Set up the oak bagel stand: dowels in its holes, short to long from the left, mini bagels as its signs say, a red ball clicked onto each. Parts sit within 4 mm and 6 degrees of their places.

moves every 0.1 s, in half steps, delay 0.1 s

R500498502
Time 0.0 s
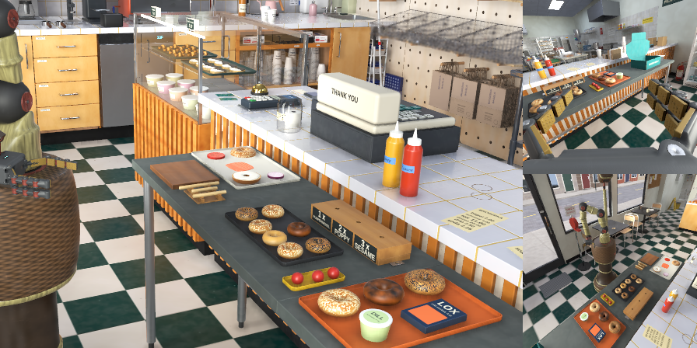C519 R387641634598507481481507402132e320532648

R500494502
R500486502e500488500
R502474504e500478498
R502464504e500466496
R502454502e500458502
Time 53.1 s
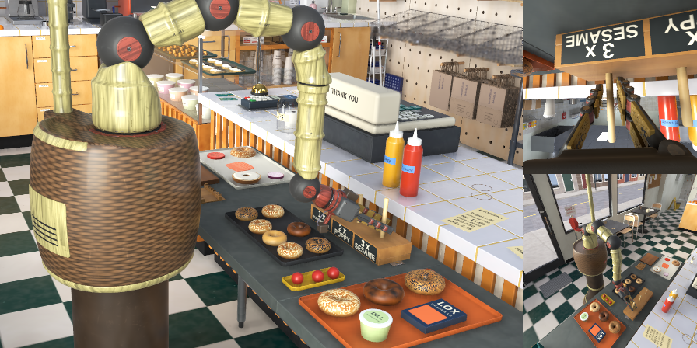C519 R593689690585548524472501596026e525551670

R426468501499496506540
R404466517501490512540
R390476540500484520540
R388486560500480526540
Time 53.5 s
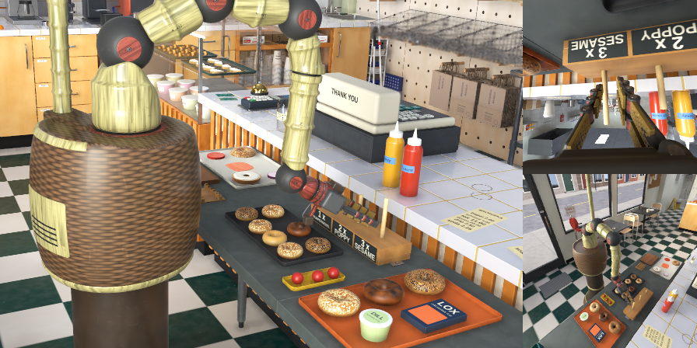C519 R578683691580553527468499595028e521540673

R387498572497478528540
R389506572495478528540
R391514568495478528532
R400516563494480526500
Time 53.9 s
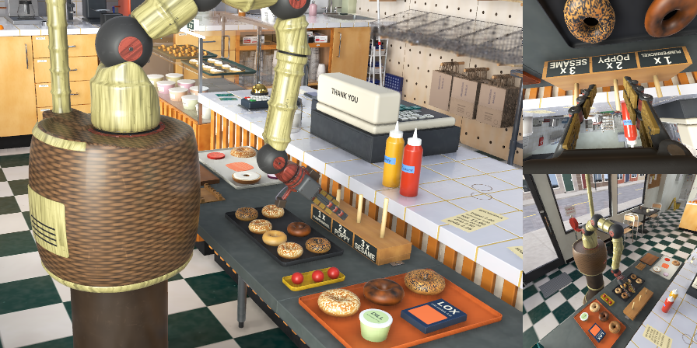C519 R555683705565567536456494590061e514532683

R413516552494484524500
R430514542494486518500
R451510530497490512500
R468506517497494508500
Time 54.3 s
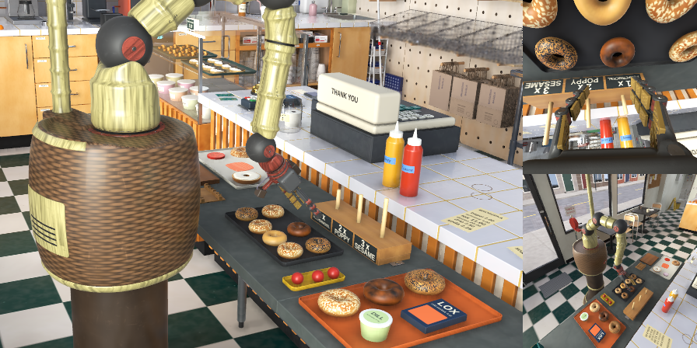C519 R539687715550577539448491585080e509529691

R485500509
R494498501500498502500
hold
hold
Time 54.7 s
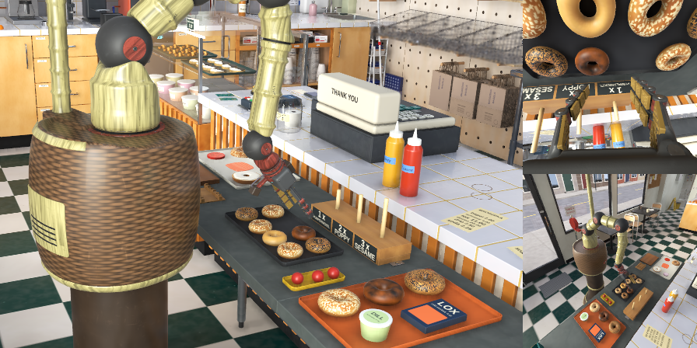C519 R537688717548578539447490584080e508529692

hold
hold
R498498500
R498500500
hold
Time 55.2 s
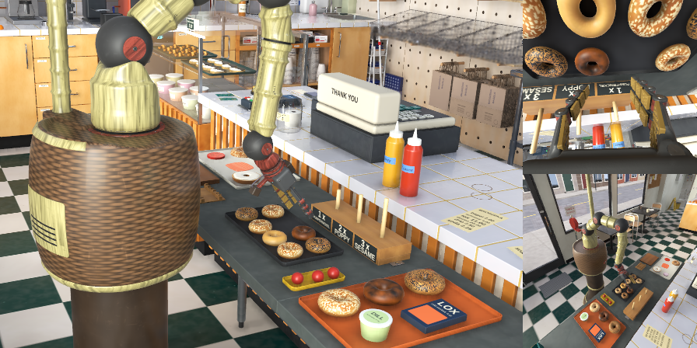C519 R537688717548578540446490584080e508529692

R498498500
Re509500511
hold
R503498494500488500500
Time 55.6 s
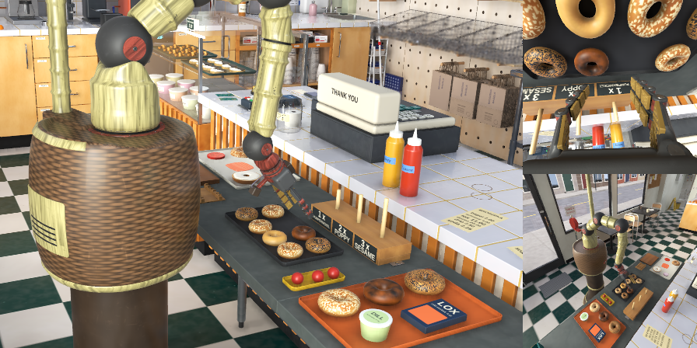C519 R536688717548579540446490584080e508529693

R507500485500468502500
R513504471502450502500
R515504465502438502500
R515504465502442500500
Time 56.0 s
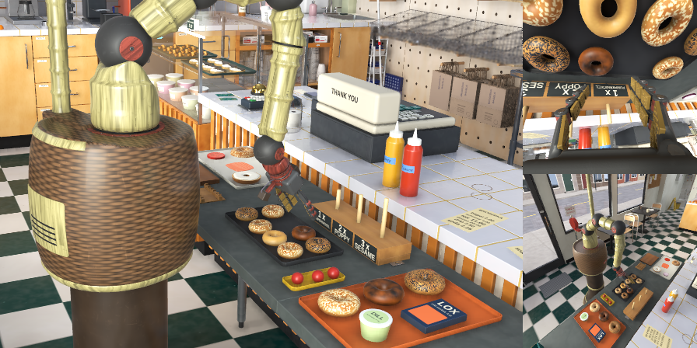C519 R538689713533579552424489564080e517530678

R513502473500456500500
R503500486500474500500
R496498498500488500500
hold
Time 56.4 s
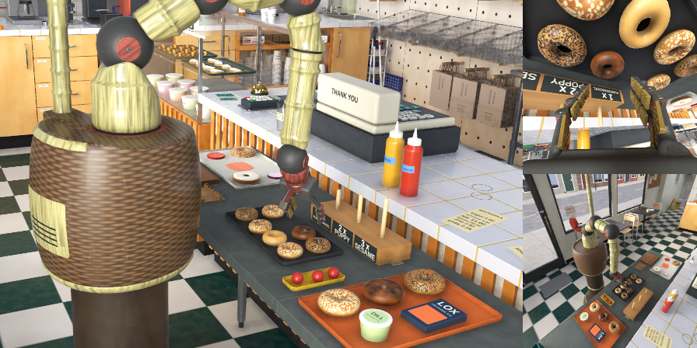C519 R540690710521579558412489546080e522531668

R498496500
hold
hold
R498516498
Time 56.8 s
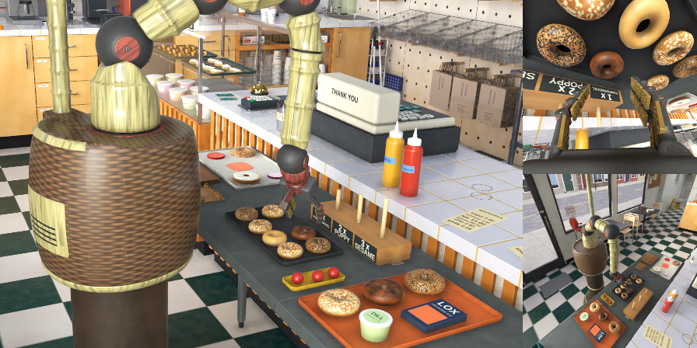C519 R540690710521579558412489546080e522531668

R498536500
R496548500
R498544500
R496534498
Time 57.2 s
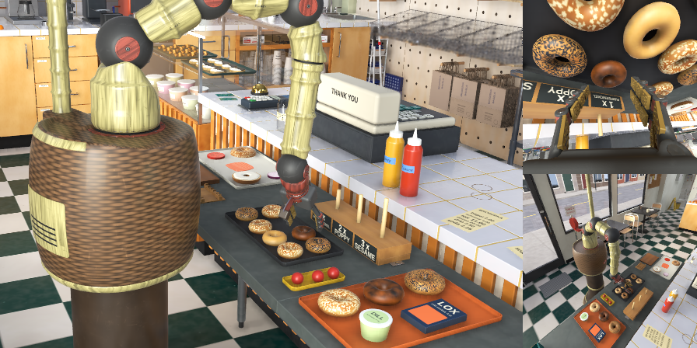C519 R540699709520579558412489545080e524540668

R496524498
hold
R496502500
hold
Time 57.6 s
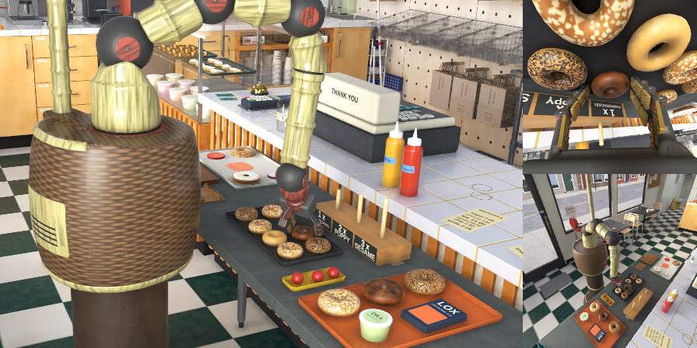C519 R540702709521579558412489546080e525543668

R498498500500500500486
hold
R498496500
hold
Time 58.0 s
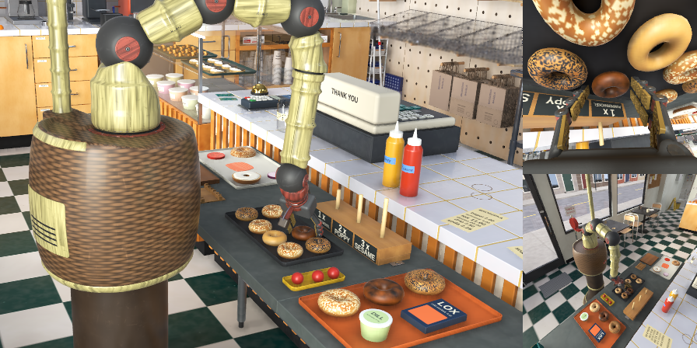C519 R540702709521579558412489546079e525543668

hold
hold
hold
hold
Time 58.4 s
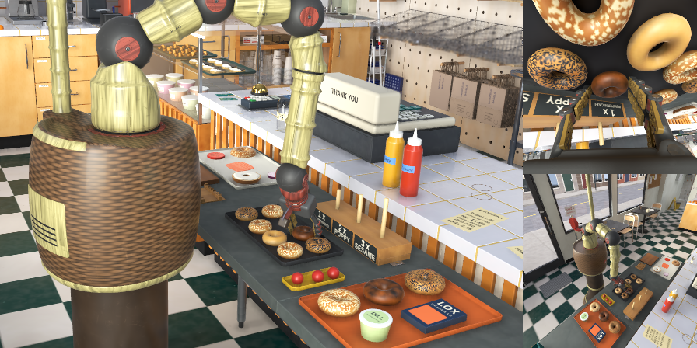C519 R540702709521579558412489546070e525543668

hold
hold
hold
hold
hold
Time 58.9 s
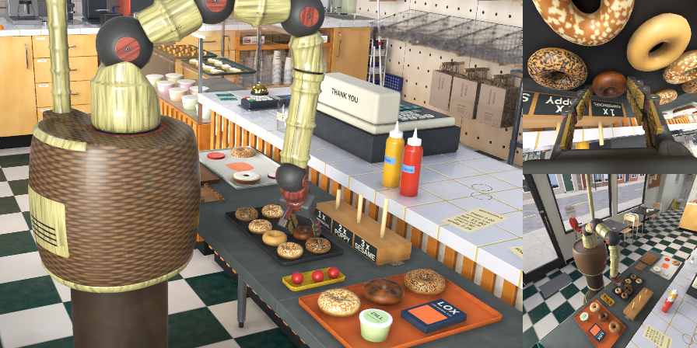C519 R540702709521579558412489546066e525543668

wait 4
R498470500
R500438504500502500500
R511404515500510500500
R519388532500522500500
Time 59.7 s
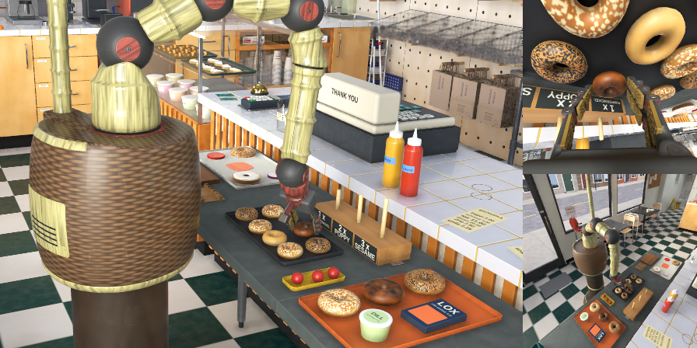C519 R541697709521579558412489546066e524538668

R541388558500538500500
R559400580500550500500
R572418593498552500500
R578432594498548500500
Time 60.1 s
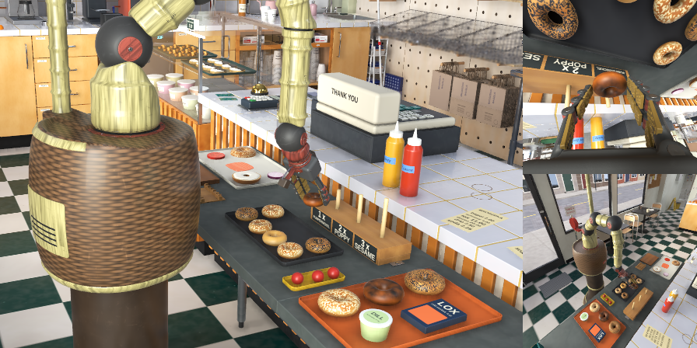C519 R550674722536579550429489569066e509514683

R573458581500534500500
R564480564502520498500
R548496541502510498500
R534498525
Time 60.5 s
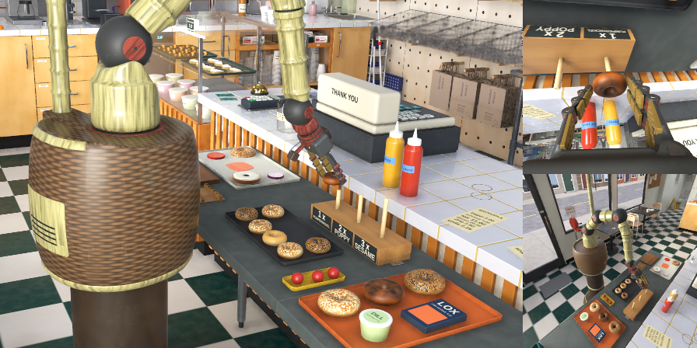C519 R565667738546579541445489583066e505513692

R515498511
R502498502500500500500
hold
hold
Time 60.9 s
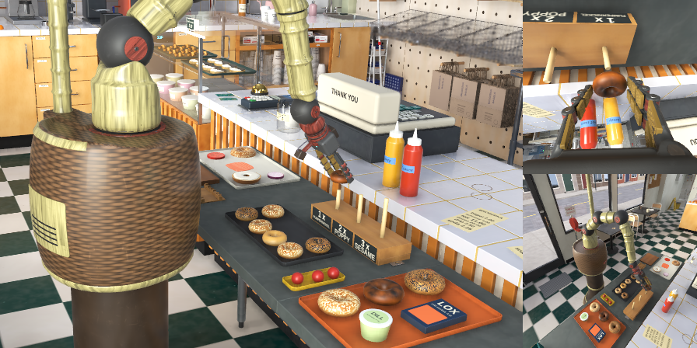C519 R568668740547579540446489583066e505514692

R498518498
R498542498
R496560498
R498562498
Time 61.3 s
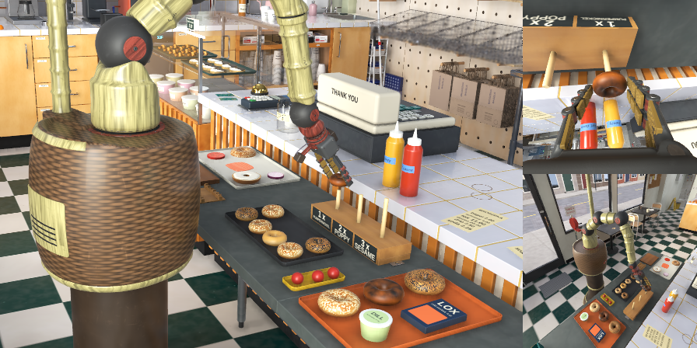C519 R567672740546579540446489583066e506518693

R498564498
R496560496
R496546498
R496530498500500500514
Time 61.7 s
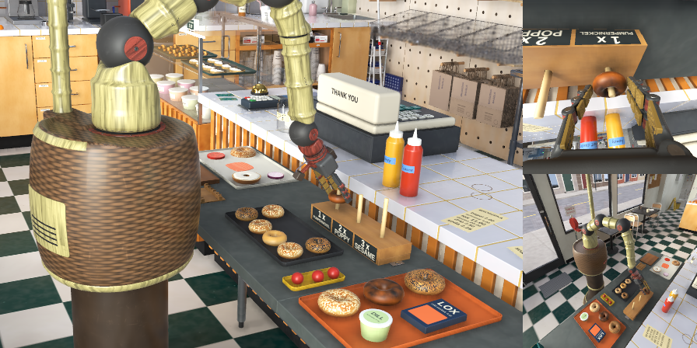C519 R568685740546579540446489583066e510530695

R498512498
hold
hold
hold
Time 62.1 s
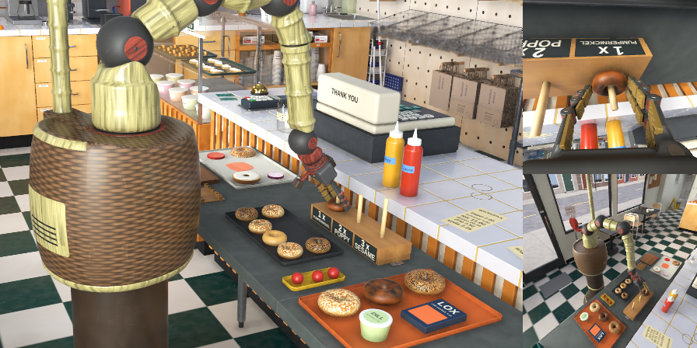C519 R568690740546579540446489584071e511534696

hold
hold
hold
R487478491
R474458479
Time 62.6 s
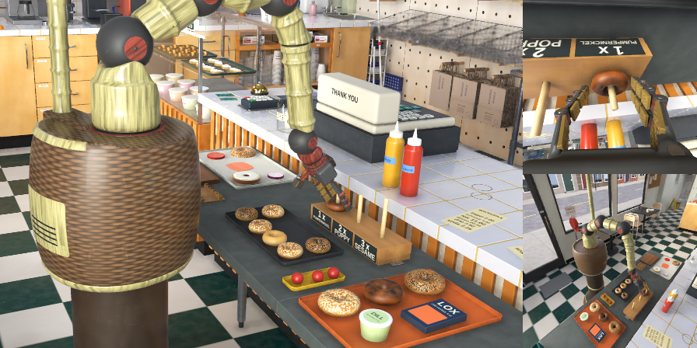C519 R567690740546579540446489584080e511534696

R452438471500496498500
R430434471500492500500
R403450487500482500500
R385472507500472500500
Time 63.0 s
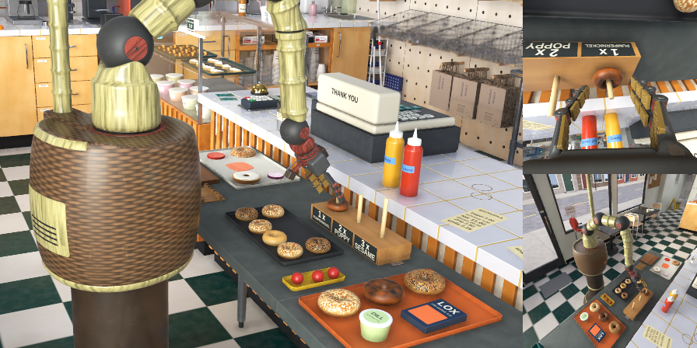C519 R557678735545579542443489581080e505520693

R372496516498468500500
R371504522500466500500
R370516520500466502500
R374524518500466502500
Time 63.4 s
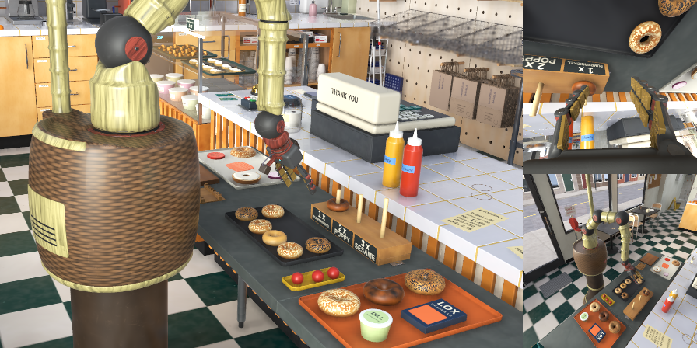C519 R535677738537579549428490569080e500518697

R380530515500468502500
R388532512502470502500
R407528511502474500500
R425524507500480500500
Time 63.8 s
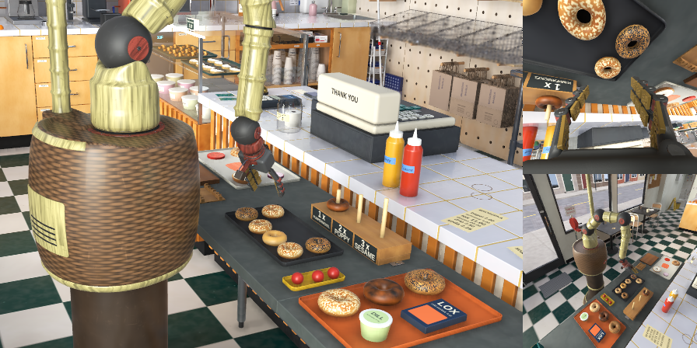C519 R508683742524579556414490550080e494525706

R449516505500486500500
R468512501500492502500
R486504501502494502500
Re518508520
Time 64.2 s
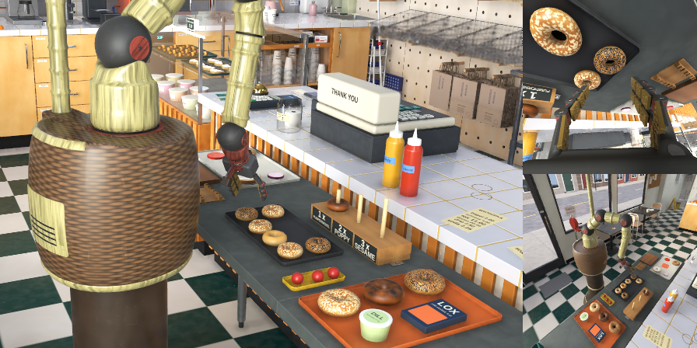C519 R498687743519579558410490543080e491528709

Re518504520
Re512504519
Re510504517
Re510504517
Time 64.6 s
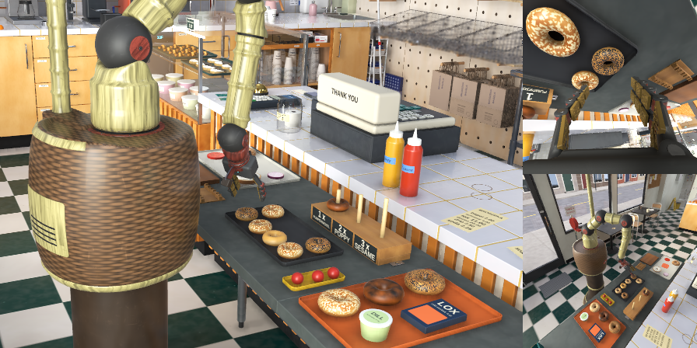C519 R498687743518579558410490542080e492528710

R498500498
R496520498
R494544495
R494556495
R496552498
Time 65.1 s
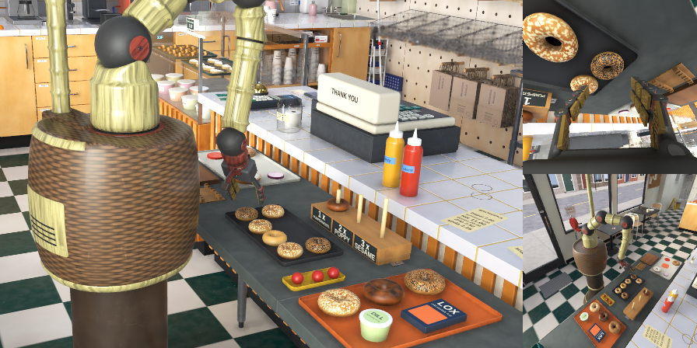C519 R498693743518579558410490542080e493536711

R498540498
R498530496
R498514496
R498504496
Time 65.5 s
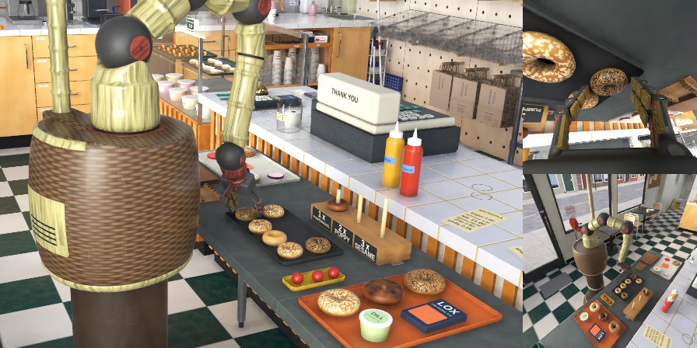C519 R497702743518579558410490542080e494544713

hold
R500496498500500500485
hold
hold
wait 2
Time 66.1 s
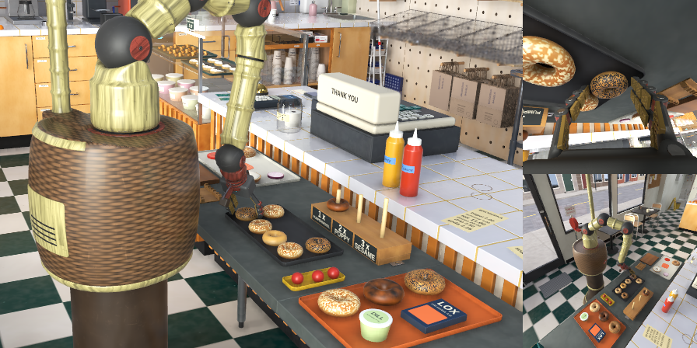C519 R497702743518579558410490542080e494544713

hold
hold
hold
hold
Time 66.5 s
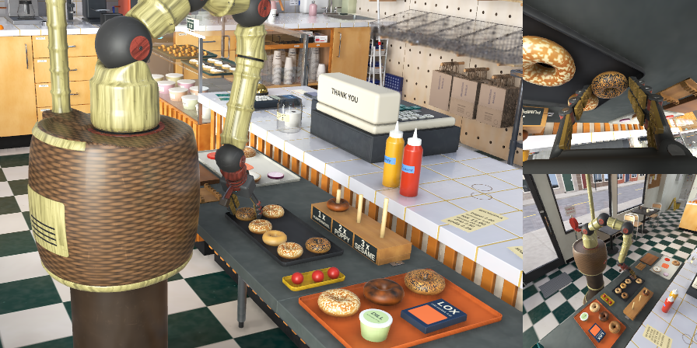C519 R497702743518579558410490542069e494544713

hold
hold
hold
hold
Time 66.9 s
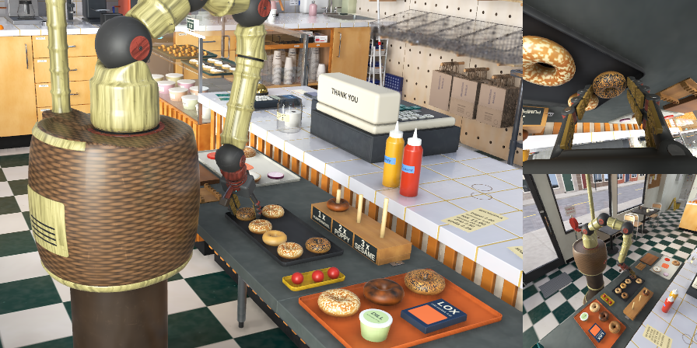C519 R497702743518579558410490542066e494544713

hold
R500472498
R504442496500502500500
R523410490500508500500
R546400476500514500500
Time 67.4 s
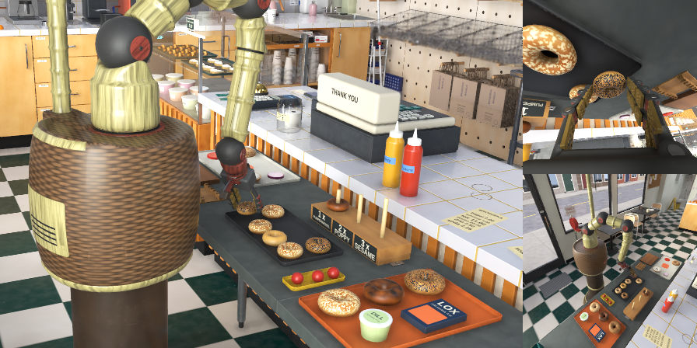C519 R499693743519579558411490544066e493534710

R584408464500524500500
R611430454500532500500
R627444450500536500500
R629448448500536500500
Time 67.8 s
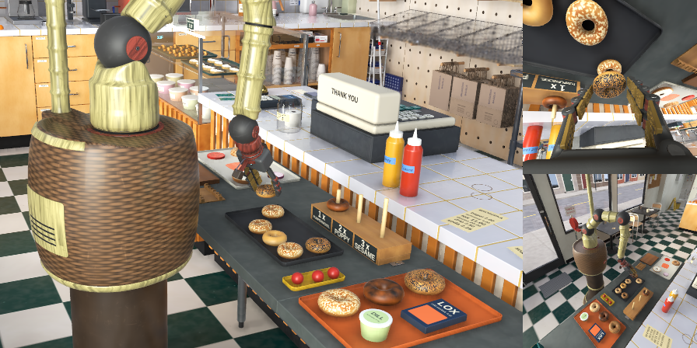C519 R519677734530579553421490560066e498518698

R627448448500538500500
R627446448500538498500
R625446447500538498500
R625446447500538498500
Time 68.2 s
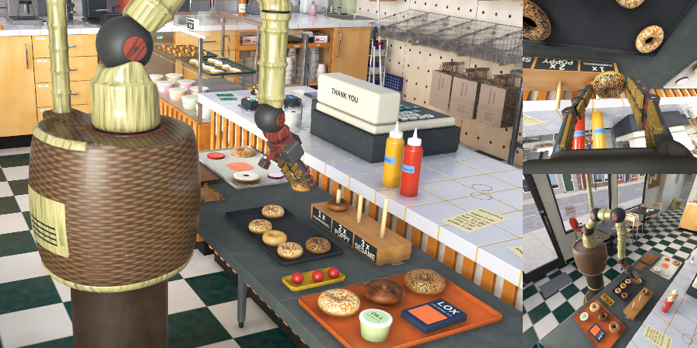C519 R544667724542579544438489578066e502509686

R627454454500536498500
R626462460498530500500
R613478470498524500500
R594490481500516498500
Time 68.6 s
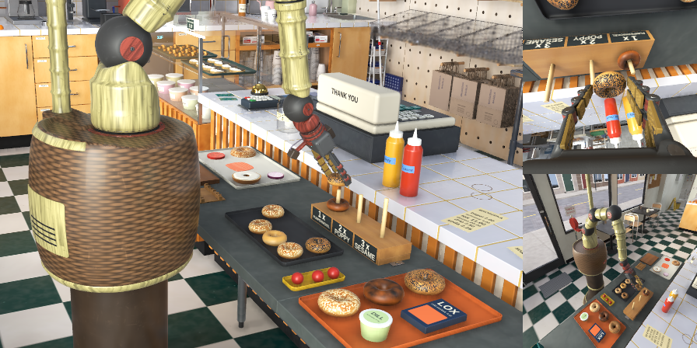C519 R566661716549580535454489588066e505505679

R563500490500510498500
R541498494
R516496498
hold
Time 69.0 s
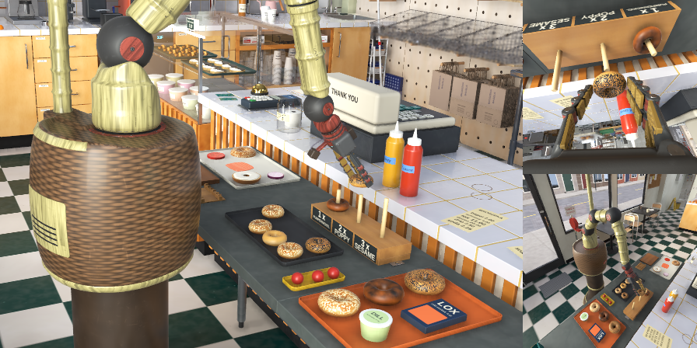C519 R579661714552579532460489591066e509507676

hold
R498496500500502500500
R498498500
R500508502
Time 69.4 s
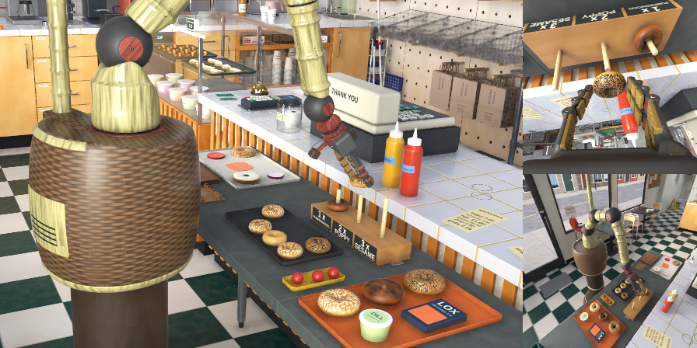C519 R579661714552579532461489591066e509507676

R502528504
R504546504
R502556502
R500564500
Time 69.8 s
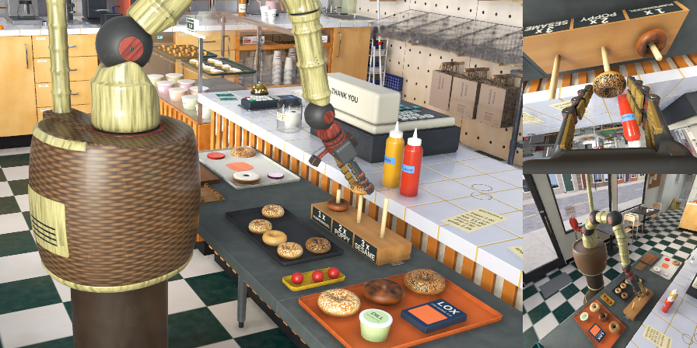C519 R580670715552579532461489591066e512515678

R496570500
R496572500
R496566500
R496552498
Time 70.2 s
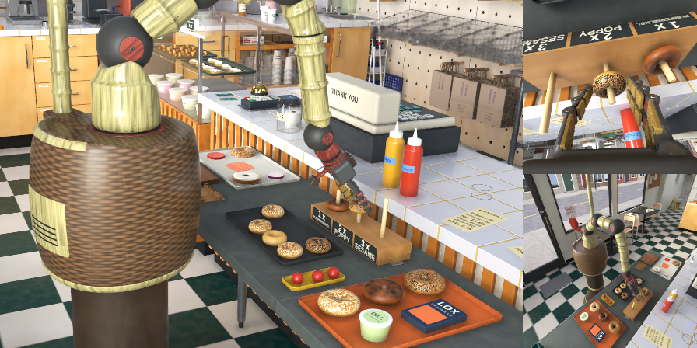C519 R580685715552579532461489591066e516529681

R496536498
R498516500500500498514
R496504500
hold
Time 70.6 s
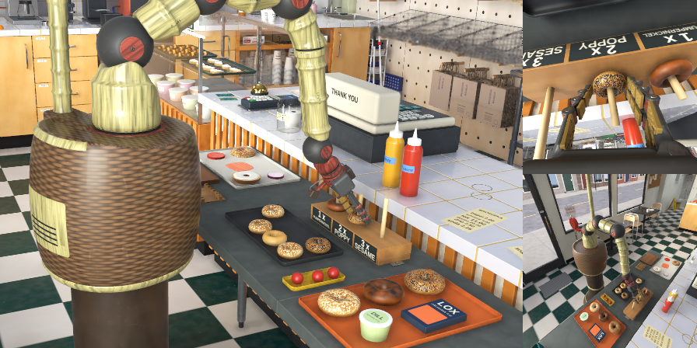C519 R580690715553579532461489591066e518534681

hold
hold
hold
hold
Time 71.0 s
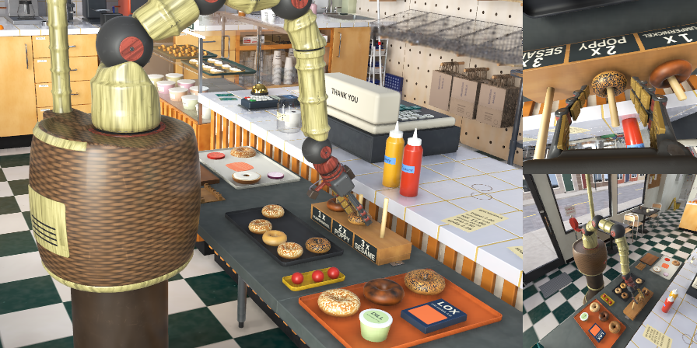C519 R580690715552579532461489591080e518534681

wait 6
R496496500
hold
hold
hold
R485476493
R469456485
